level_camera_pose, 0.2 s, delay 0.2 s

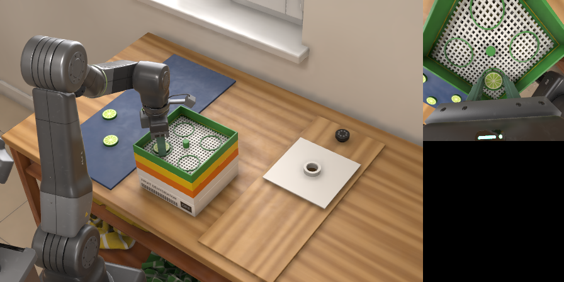R -186 1202 1284, 0 100 0, 13 0 -99, 44. Base. Camera 1352, -3 68 73, 100 4 0
R454800571500600500513500401044 B500500500

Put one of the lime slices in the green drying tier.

R453801571500600501513501401059
